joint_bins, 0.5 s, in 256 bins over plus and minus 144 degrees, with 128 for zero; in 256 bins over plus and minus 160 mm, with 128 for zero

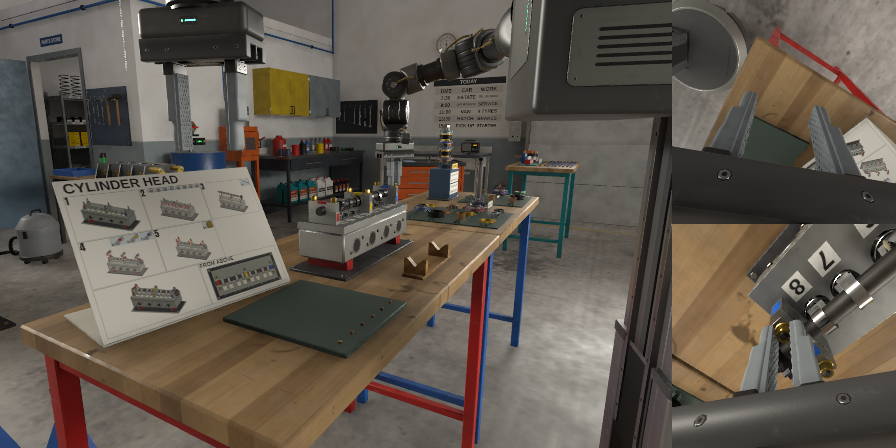R joints 94 77 -112 76 -73 5 137, 404 -668 188, 0 0 -100, 73 68 0, 12. L joints 120 40 -118 124 -71 15 -97, 447 280 335, 0 1 -100, 100 5 0, 48. Torso joints 926. Base. Camera 196 679 343, 28 -94 -21, -96 -28 0

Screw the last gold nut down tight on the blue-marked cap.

128 128 128 128 128 128 128 94 128 128 128 128 128 128 128 110 128 128 128 128
